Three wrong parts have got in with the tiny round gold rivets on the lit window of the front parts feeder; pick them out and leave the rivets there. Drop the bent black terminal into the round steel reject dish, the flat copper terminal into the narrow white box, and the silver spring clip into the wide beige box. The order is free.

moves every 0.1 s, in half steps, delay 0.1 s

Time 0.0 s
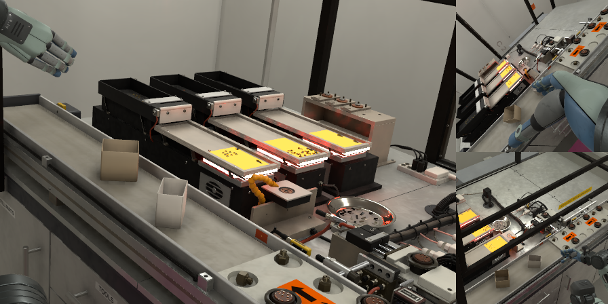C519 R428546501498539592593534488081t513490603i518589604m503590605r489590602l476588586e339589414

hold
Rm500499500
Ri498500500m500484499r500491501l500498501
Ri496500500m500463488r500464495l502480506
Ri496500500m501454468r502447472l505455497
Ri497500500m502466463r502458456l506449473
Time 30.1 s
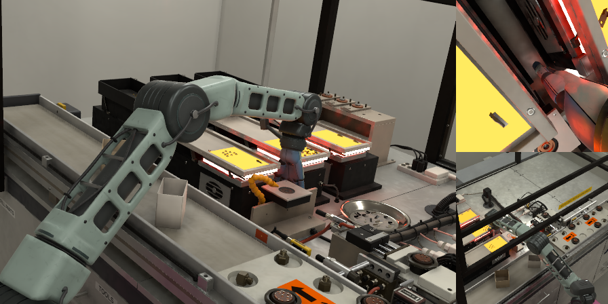C519 R542640587457563436544577546024t547587562i523620582m503628585r485622582l467604571e481578529

R500496498500498500500m500501499
R501496496500494502500
R501496494499492504500m500500501
R502498493498488507500
R504498491498484509500
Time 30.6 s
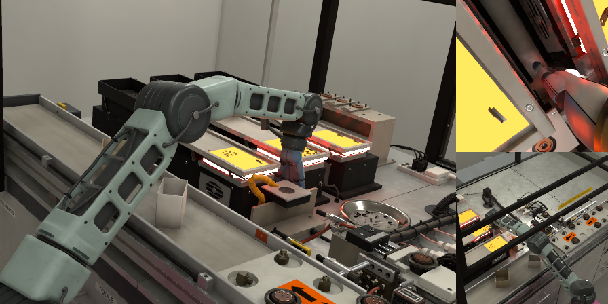C519 R543640586459562433540578548025t547587562i523620582m503630585r485622582l467604571e482579529

R503498489500482508500m501499501
R505498488498482509500m502499501
R505498488498482509500
R508498490500482508500
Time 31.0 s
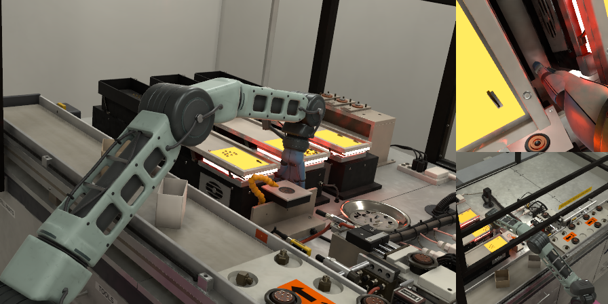C519 R544640584464559428529581552025t547587562i523620582m503629586r485622582l467604571e485580528

R510498489500482508500
R510498491500482510500
R510500491500482510500
R512502491500482508500
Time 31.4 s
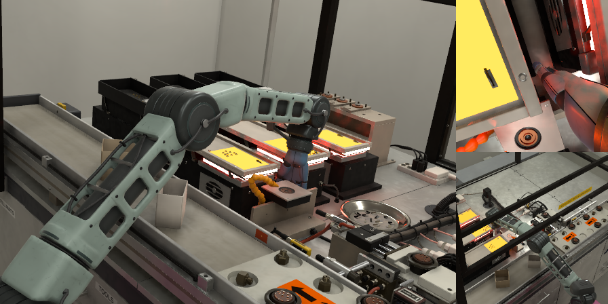C519 R547639582471558424516581556025t547587562i523620582m503629585r485622582l467604571e488582527

R513502493500482508500
R515502492498482509500
R515502492498482509500m500499501
R515502494498482509500
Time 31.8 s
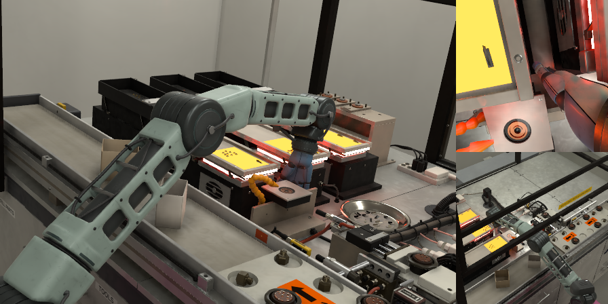C519 R551639581478558421504581558025t547587562i523620582m505629585r485622582l467604571e491584527

R515502494496482509500
R515502494496480507500
R515504494497480505500m498499502
R516504496497482505500m497498502
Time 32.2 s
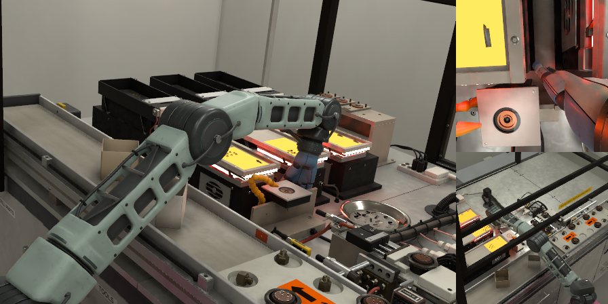C519 R554639581487557419491581558025t547587562i523620582m506630585r485622582l467604571e494588528

R516502496495482503500
R514502497495480503500m496499501
R514504499497480503500m496498502
R516504498496482501500m496498502
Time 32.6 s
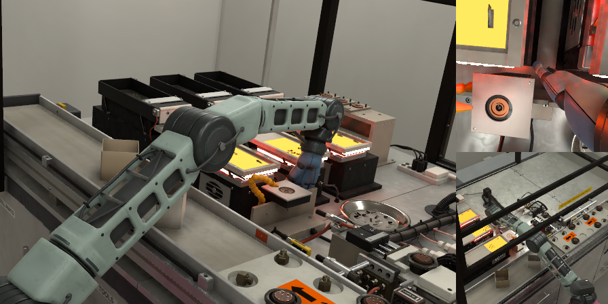C519 R558639580497556417480581556025t547587562i523620582m506629585r485622582l467604571e496592529

R516504496496482499500m495499502
R516502496496480499500m494499502
R516504496496480499500
R516504498495482497500m493496504
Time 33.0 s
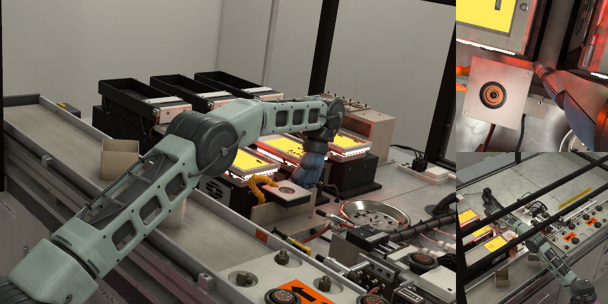C519 R562639580509556418471580552025t547587562i523620582m506629586r485622582l467604571e497594530

R516504498497482497500m492495505
R514504497497484495500m492496504
R513504495497488495500m492498501
R508504498495492495500
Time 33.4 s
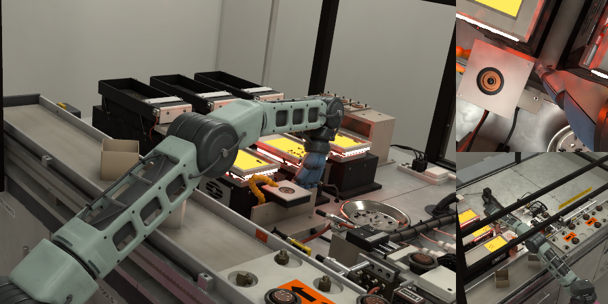C519 R565639581521557420466581548024t547587562i523620582m505628587r485622582l467604571e497594530

R505504497495496495500m492499500
R501504498
Rm493498501
hold
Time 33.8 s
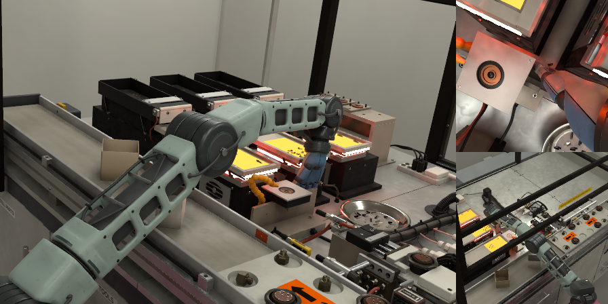C519 R566639581524556421464581547024t547587562i523620582m503628586r485622582l467604571e496594530

R501502498m493498502
R501498498m494498502
R501492498497502497500
R498486499501504496500m497499501
R496482499507508496500m503502499
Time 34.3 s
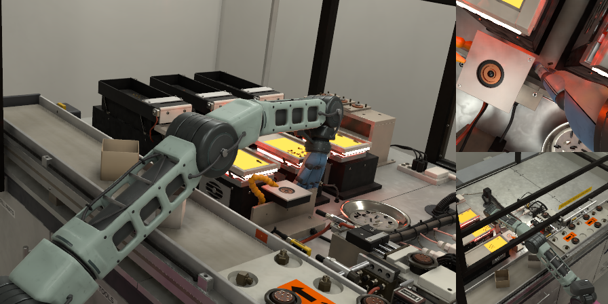C519 R567639580524556420466582547023t547587562i523620582m498626587r485622582l467604571e496593530

R494484499511512495500m505502498
R494488499513514495500m505502499
R490488500516518496500m503501499
R485490499516524498500
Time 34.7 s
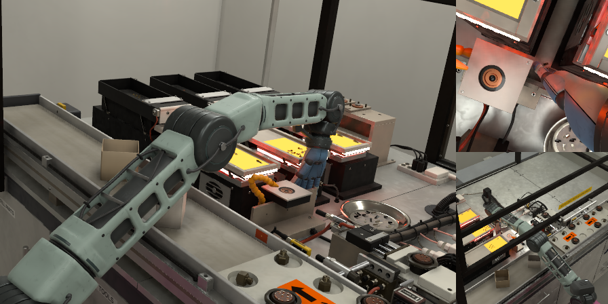C519 R565636581518562423473578556025t547587562i523620582m503629585r485622582l467604571e495588527

R475492500515530501500m501501499
R467496502511534503500m500501498
R461498501508536506500m500502497
R461498499503536505500
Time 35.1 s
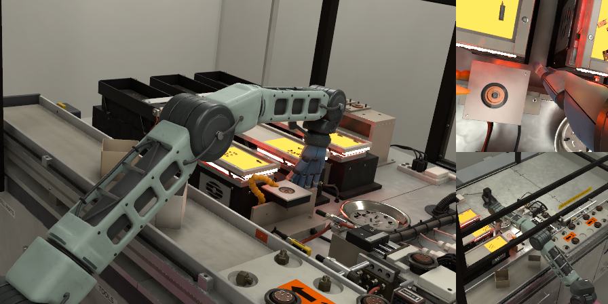C519 R559636581500569427487572568025t547587562i523620582m503629586r485622582l467604571e493581523

R462498497499536504500m501500500
R465500500495538503500m500499501
R468500504492538500500
R471502507487536497500
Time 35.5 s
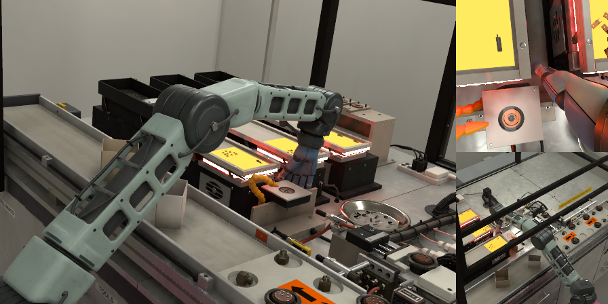C519 R551636582477567429504573568025t547587562i523620582m504629586r485622582l467604571e490578522

R470500511486532493500
R471502515483528490500
R475502514483520488500
R479504515484514485500
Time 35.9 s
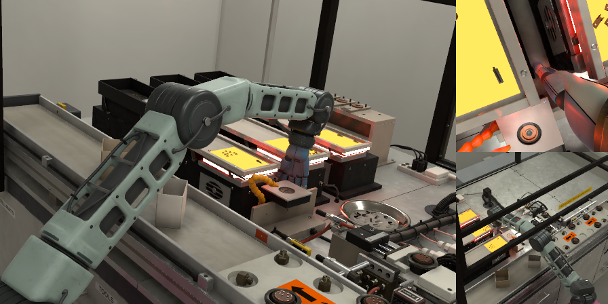C519 R544637584465561429523579556024t547587562i523620582m504628586r485622582l467604571e485579527

R483502514486510485500
R486502512489506488500
R490502509492504492500
R493500506494502493500
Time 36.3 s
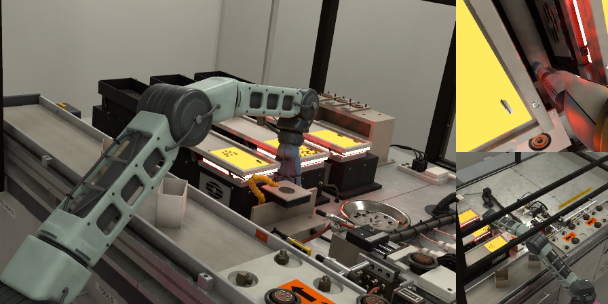C519 R541638587465557426535582547024t547587562i523620582m504628586r485622582l467604571e482581531

R497504503
R498506500
R500506498
R500504498
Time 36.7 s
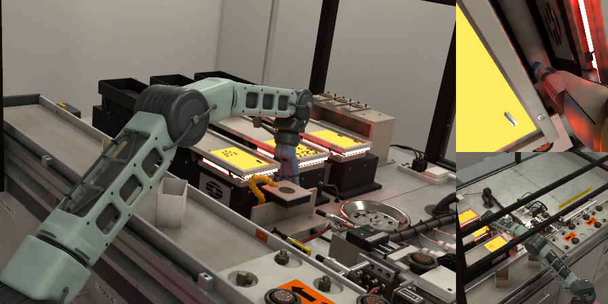C519 R541639588466556425537582545024t547587562i523620582m504628586r485622582l467604571e481581532

hold
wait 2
R498498500
R498500500
hold
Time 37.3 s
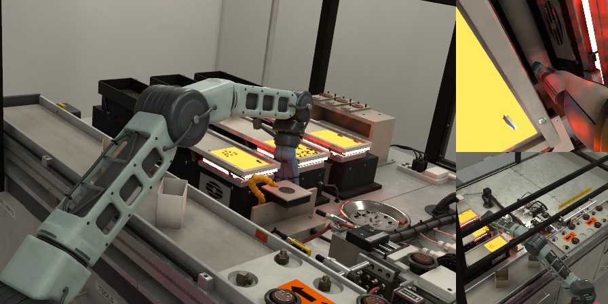C519 R541640588466556425536582545024t547587562i523620582m504628586r485622582l467604571e481581532

hold
hold
Rm500501499
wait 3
R501498498500502500500
R503498495502502501500
R506500490504502501500m500501499
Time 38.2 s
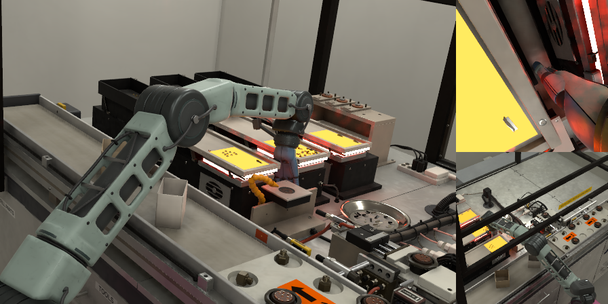C519 R541640588466557425537581545024t547587562i523620582m504628586r485622582l467604571e482581531

R507500488507502502500
R509500487505500503500
R511498487505498505500m499501499
R514498488504494507500m498501499
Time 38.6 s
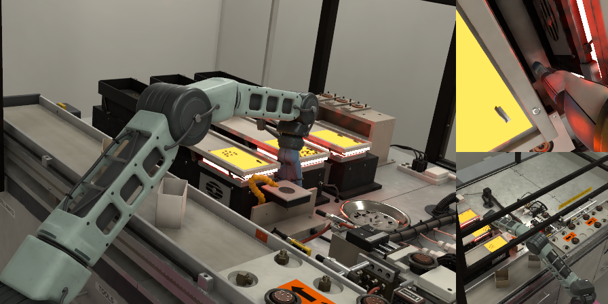C519 R543640586465560428535580549025t547587562i523620582m505629585r485622582l467604571e483579528

R515496486502488510500m498500500
R514496488500484510500
R516496490498482509500
R515496492498482507500m500499501
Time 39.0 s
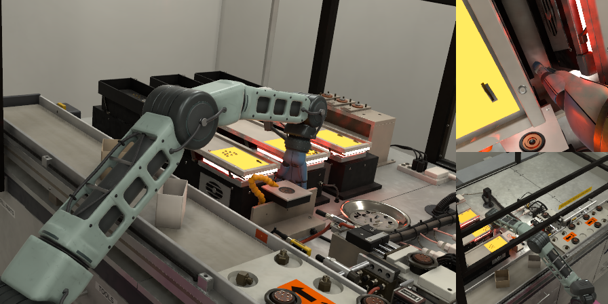C519 R546640584468559426525581553025t547587562i523620582m504630585r485622582l467604571e487582528

R513496493499482506500
R513496493499480506500
R513496493497480505500
R511498495499480504500
